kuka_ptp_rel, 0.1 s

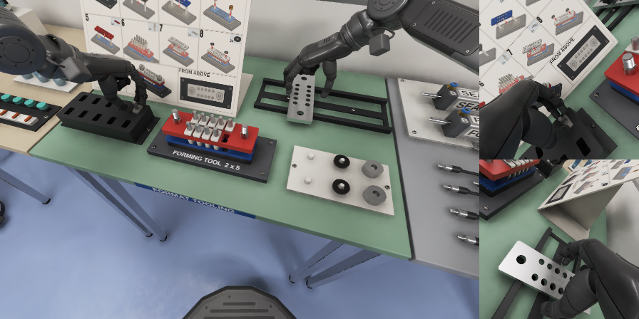R joints 107 36 -96 64 124 -66 -51, 627 -173 42, 0 0 -100, 28 96 0, 72, tips 15 3 124, 24 90 125, 6 90 125, -10 40 66, -22 39 60. L joints 112 62 -96 105 88 -53 14, 557 239 61, 6 -4 -100, -85 52 -7, 17, tips 15 -31 124, 24 -63 125, 6 -63 125, -10 -40 66, -21 -39 59. Torso joints 176. Camera 160 0 397, 58 0 -82, 0 -100 0

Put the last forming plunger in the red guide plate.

L: GRIP(8.9)
L: SET_thumb({thumb_x 0.0, thumb_y -1.0, thumb_z 0.0})
L: SET_index({index_x 0.0, index_y 1.2, index_z 0.0})
L: SET_middle({middle_x 0.0, middle_y 1.0, middle_z 0.0})
